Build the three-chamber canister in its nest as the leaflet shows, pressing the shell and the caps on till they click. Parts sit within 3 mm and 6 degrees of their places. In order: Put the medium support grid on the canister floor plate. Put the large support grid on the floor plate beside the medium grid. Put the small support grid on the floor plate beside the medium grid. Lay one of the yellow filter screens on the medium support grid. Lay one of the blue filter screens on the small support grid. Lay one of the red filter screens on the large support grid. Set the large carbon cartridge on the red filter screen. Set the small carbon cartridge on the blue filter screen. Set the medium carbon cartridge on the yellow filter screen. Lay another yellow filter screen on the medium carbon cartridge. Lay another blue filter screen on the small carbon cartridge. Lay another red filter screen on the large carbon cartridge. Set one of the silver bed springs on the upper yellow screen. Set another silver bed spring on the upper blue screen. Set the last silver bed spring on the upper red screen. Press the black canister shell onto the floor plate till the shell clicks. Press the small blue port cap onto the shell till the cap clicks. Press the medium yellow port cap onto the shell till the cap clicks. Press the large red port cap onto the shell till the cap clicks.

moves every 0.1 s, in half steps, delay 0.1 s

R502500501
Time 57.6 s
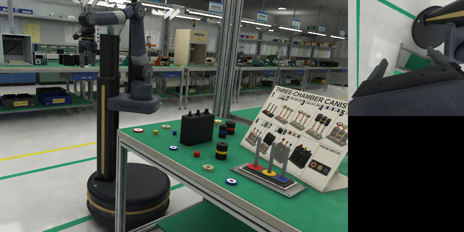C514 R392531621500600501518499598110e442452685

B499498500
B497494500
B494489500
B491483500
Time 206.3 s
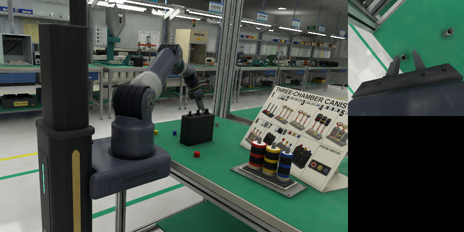C514 R546582637542590511529499404036e497509552

hold
hold
R501498498
R501500498
R501514498
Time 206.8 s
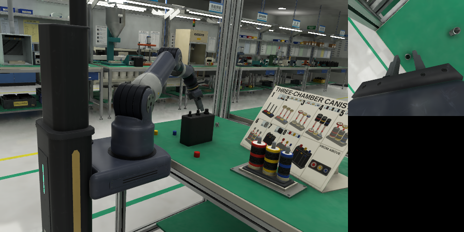C514 R546583638542590512530499405036e497510553

R501528498
R501540498
R499542498
R499534498
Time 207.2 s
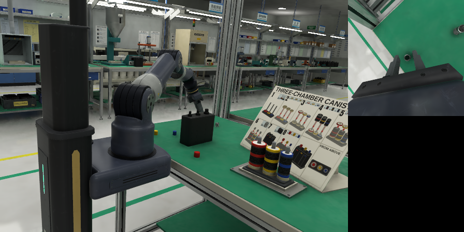C514 R546588638542590512530499405036e498512553

R499522498
hold
R499500498
R499498498500500500479
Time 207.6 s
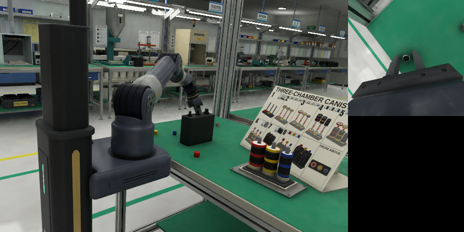C514 R546594638542590512530499405036e498515554

hold
hold
hold
hold
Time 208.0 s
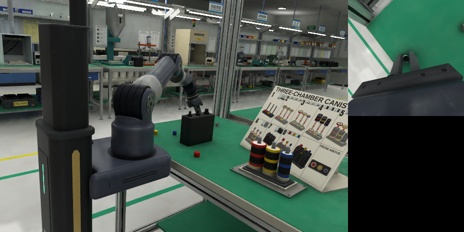C514 R546594639542590512530499405020e498515554

hold
R499494498502500499495
R499482498
R500468494500500500500
R503446482500502500500
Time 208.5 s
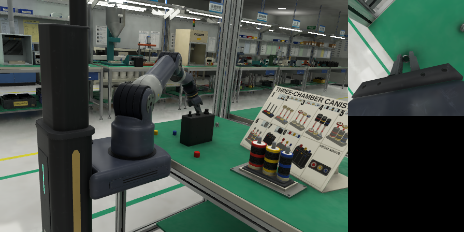C514 R546592639542590513530500405020e498514554

R507432467500506500500
R514430437500510500500
R519444413498514501500
R524456394500518500500
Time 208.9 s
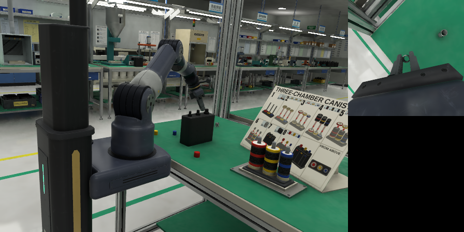C514 R548579629543590511525500403020e498501549

R525470388500518500500
R526474386498518501500
R525476388498518501500
R523476391500518500500
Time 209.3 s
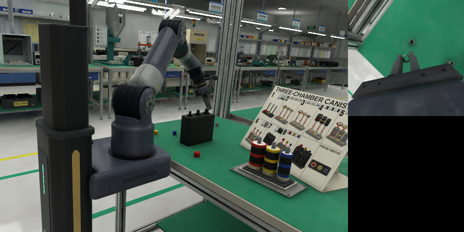C514 R554572605544590505512499401020e499483535

R525474390500518500500
R525474388498520501500
R525474388498520501500
R526476387500520500500
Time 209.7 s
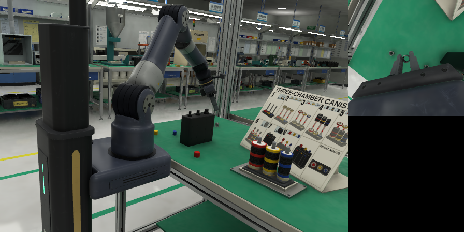C514 R559568582544590498498499400020e499471522

R526480387500518500500
R526484387500518500500
R526486387498520501500
R525486390498520501500
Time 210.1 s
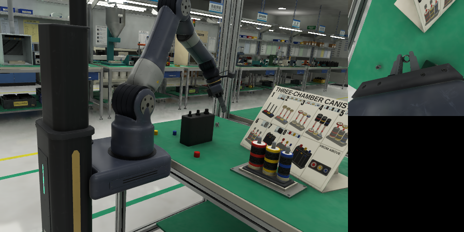C514 R565564558543590493484500401020e499463509

R525488388500518500500
R526488386499518498500
R525488388498518499500
R525486390498520501500
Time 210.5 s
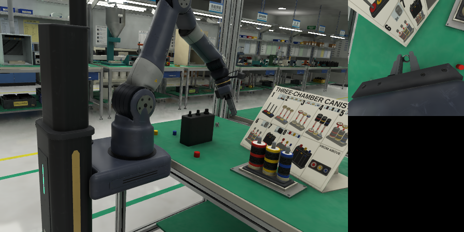C514 R571561534542590487471500404020e498458497

R525486388500520500500
R523486389500518500500
R522486387500518500500
R523488389498518501500
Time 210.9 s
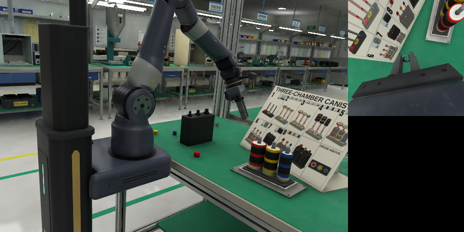C514 R576559510539590481457500410020e496455487

R523488389498518499500
R523490389499518498500
R521492389500518500500
R519496390498518501500
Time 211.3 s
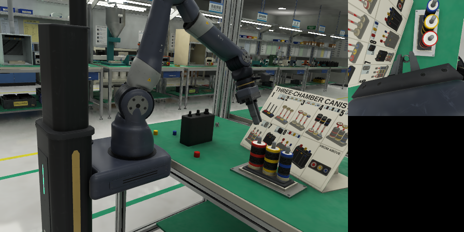C514 R581557486537590476446500416020e495454479

R519498390498518501500
R515502399500516500500
R513504412499514498500
R510504436498510499500
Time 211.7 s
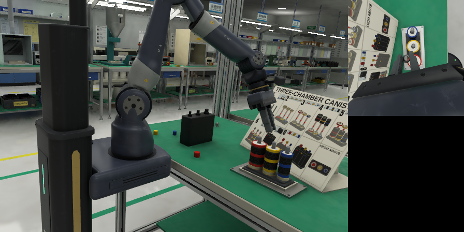C514 R584557463533590472436500424020e498454474

R505502461498506501500
R501500481500504500500
R500500494
hold
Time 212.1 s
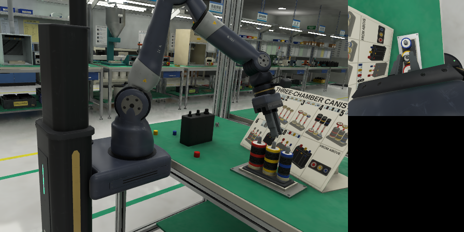C514 R585557456532590470432500427020e499454471

hold
R500506500
R500512500
R500518500
R500522500
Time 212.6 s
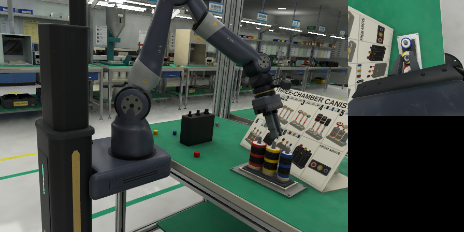C514 R586559456532590470432499427020e500455471

R498526501
R498526501
R500520500
R500514500
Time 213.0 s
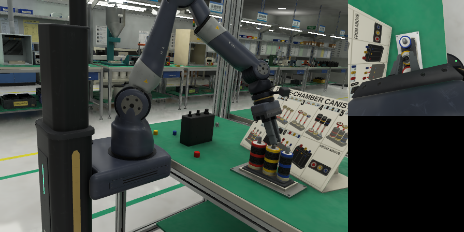C514 R586564456532590470432499427020e504456472

hold
hold
hold
R499500498500500500513
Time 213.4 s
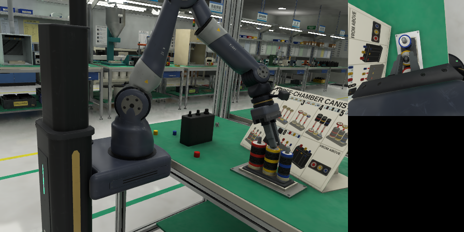C514 R586566456532590470432500427020e505456472

hold
hold
hold
R498492501
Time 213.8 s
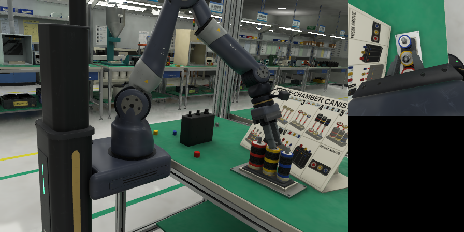C514 R586566456532590470432500427033e505457472

R498478501
R497458505
R497436511
R486432531500504500500
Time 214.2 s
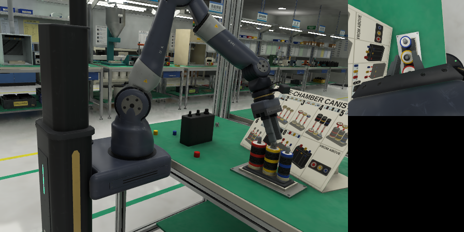C514 R585560457532590470432500427033e502455472

R472448565500508500500
R460468589500510500504
R457486601500510500500
R455496601500510500500
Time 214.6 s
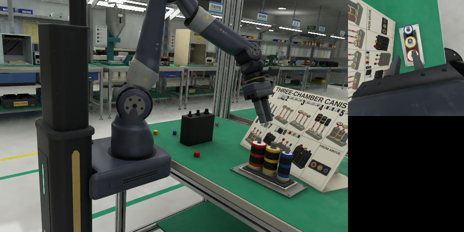C514 R579550471530590468428500430036e492453475

R456498603500510500500
R456496603501510502500
R456496603501510502500
R455496601500512500500
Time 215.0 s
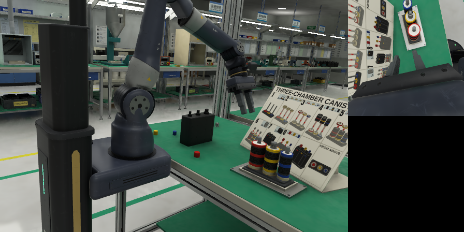C514 R569549493528590465423499436037e490452480

R455496601500512500500
R455498601501510502500
R456500603502510501500
R455500601502512499500
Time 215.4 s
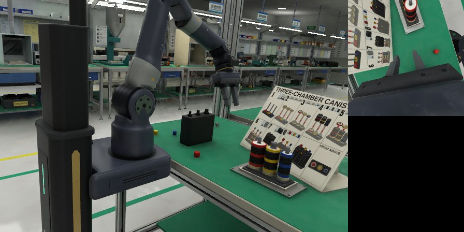C514 R560548515525589463418499442037e491453487

R456502603500512500500
R458504603501510502500
R460506602502510501500
R461512600502510499500
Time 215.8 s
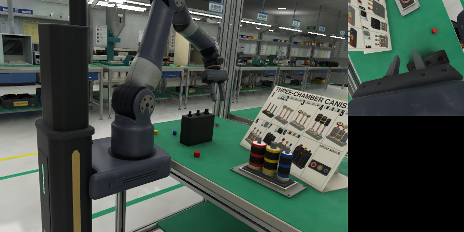C514 R550548537522589461414499450037e493457498

R464520601500510500500
R467534598501512502500
R474552587501512502500
R482572570502512499500
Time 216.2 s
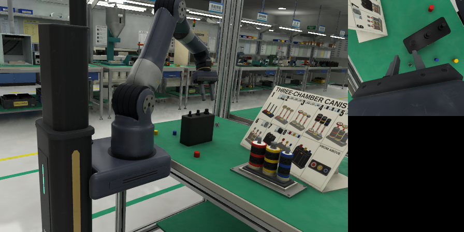C514 R543554559519589459410499457037e495464514

R489590553502514499500
R495596531502514501500
R498592513502512501500
R501570502502510499500
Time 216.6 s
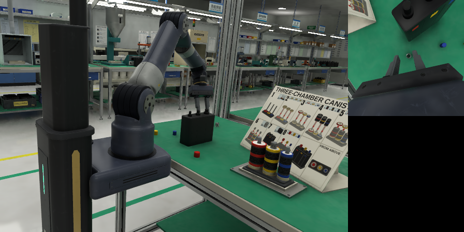C514 R541573569515589458406499466037e500476528

R501550496
R500528494500502500500
R500510494500502500500
hold
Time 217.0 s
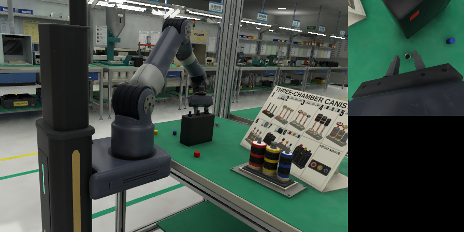C514 R541583569513589457405500470037e503482533

hold
R499498498
hold
hold
R499498496
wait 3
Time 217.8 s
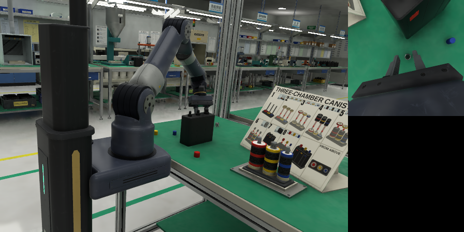C514 R541582569513589457405500470037e503481532

R501512498
R501528496
R501540496
R499544496
R499536498
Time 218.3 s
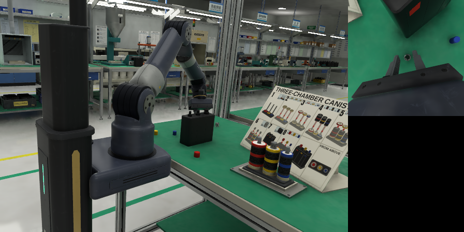C514 R541588569513589457405500470037e504484534

R499522498
hold
hold
R499498498502500499479
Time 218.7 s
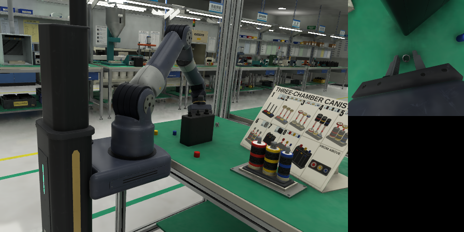C514 R541594569513589457405500470037e505487536

hold
R499498498500500500500
hold
hold
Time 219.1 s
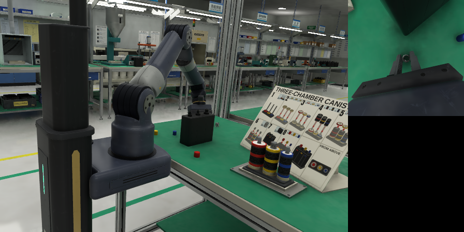C514 R541593569513590457405500470020e505487536

hold
R499496498500500500495
R499486498
R501470498
R502444499
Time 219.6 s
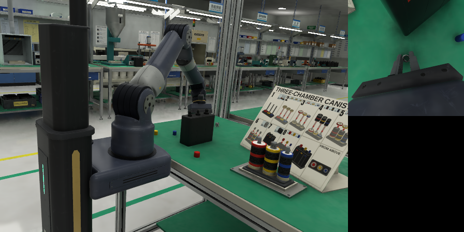C514 R541592569513589457405500470020e504486536

R504424501
R511408501
R518398499501502502500
R529398487
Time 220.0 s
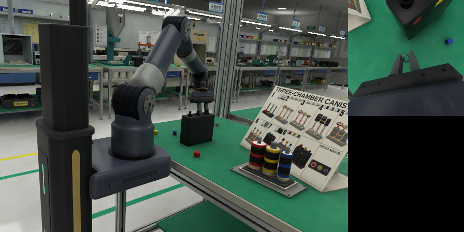C514 R542575569513590458404500470020e502480531

R539404469500502500500
R544424445
R548444425
R548464410
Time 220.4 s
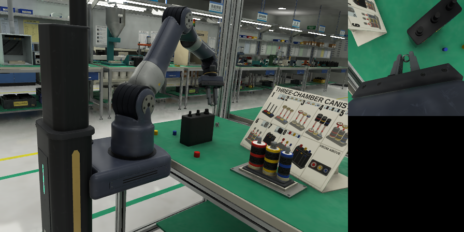C514 R551557561512590458404499472020e503472522

R546474403
R543482399
R540488398
R537494395
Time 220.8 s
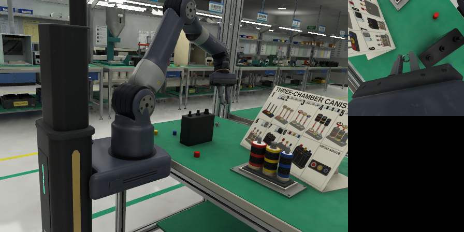C514 R561552541512590458404499472020e504465509

R535496395
R533498396499498498500
R533500396
R531500396
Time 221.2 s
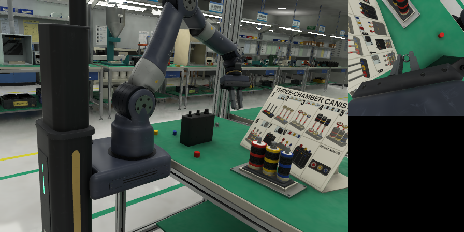C514 R568551518513590458404500471020e503460497

R533500394
R533500396
R535500395
R534502398
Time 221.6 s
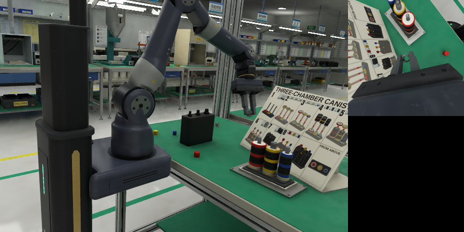C514 R577552493513590458404500471020e504457486

R533504396
R533506396
R533508396
R533510396
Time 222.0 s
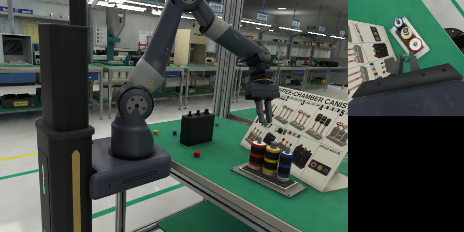C514 R583553474512590458404500471020e506457481

R532510400
R529512410
R524512422
R518510442
